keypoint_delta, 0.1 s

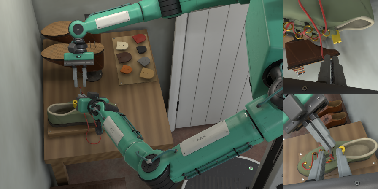R -232 1241 1057, 3 73 -68, -100 -2 -7, 22. L -226 1273 1017, -52 47 72, -85 -40 -35, 4. Base. Camera 1450, 0 78 63, 100 0 0

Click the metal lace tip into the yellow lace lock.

R500500500 L499500500503502502495498499 B500500500
